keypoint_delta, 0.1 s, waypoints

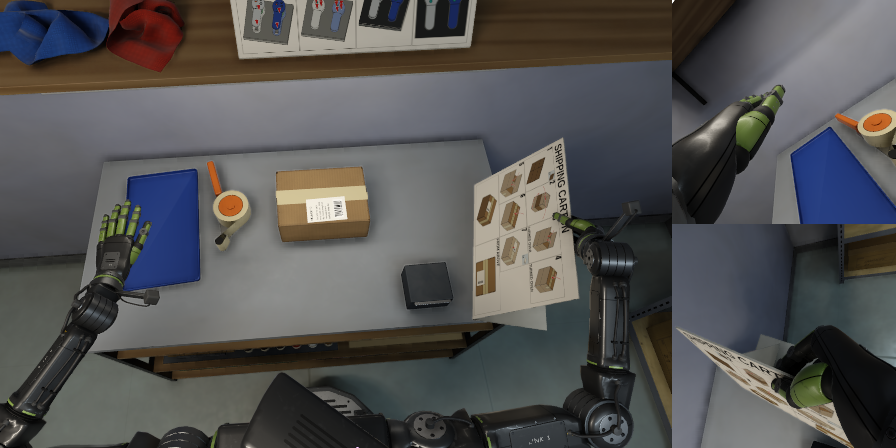R 534 909 465, -40 52 75, 84 54 7, 0, tips 16 39 124, 22 52 126, 5 51 124, -13 49 122, -27 49 110. L -460 964 409, -3 86 50, 5 50 -86, 28, tips 56 -104 74, 26 -140 101, 4 -153 102, -17 -145 97, -40 -124 84. Base. Camera 1237, 1 90 44, 100 -1 0

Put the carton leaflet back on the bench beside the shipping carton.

R499465500501499502501499502t504533483i497480490m500493497r501494497l500500500 L499500500502498503501503495t500500500i500497496m500500500r500500499l500499499 B500500500
